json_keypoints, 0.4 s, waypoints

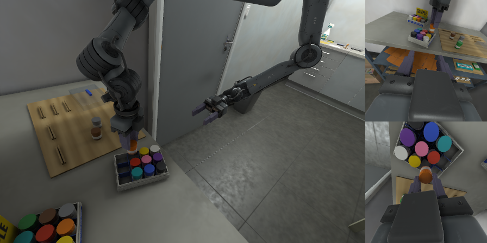R 479 -424 98, -1 0 -100, 88 -47 -1, 32. L 332 -160 103, 57 -79 -21, -81 -59 0, 60. Base. Camera 876 -345 527, -76 16 -63, 9 99 14
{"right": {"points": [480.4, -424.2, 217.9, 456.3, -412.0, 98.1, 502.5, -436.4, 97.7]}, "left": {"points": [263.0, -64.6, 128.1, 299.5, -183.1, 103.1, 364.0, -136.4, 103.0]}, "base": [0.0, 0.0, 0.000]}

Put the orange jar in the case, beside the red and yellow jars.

{"right": {"points": [480.4, -424.3, 216.0, 471.2, -419.1, 96.1, 489.7, -428.8, 96.0]}, "left": {"points": [263.1, -64.7, 128.1, 299.5, -183.2, 103.2, 364.1, -136.5, 103.0]}, "base": [0.0, -0.1, 0.000]}
